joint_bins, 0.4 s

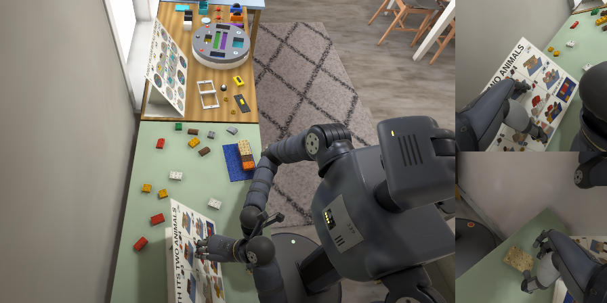R joints 8 30 -46 124 49 -76 -36, 282 -29 43, 0 -1 -100, -4 100 -1, 36, tips 15 12 112, 15 82 113, 6 43 75, -10 41 66, -21 39 60. L joints 42 10 -57 121 24 -99 37, 420 -61 202, 0 0 -100, -82 57 0, 96, tips 15 12 123, 21 -106 124, 4 -106 125, -13 -107 122, -28 -104 102. Torso joints 740. Base. Camera 533 179 1159, -20 -52 -83, -96 25 8

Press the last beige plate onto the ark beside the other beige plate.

126 128 127 125 126 133 124 95 128 128 128 128 128 128 128 128 128 128 128 128 128 128 128 128 128 128 128 128 128 128 255 128 128 128 128 128 128 128 128 128 128 128 128 128 128 128 128 128 128 128
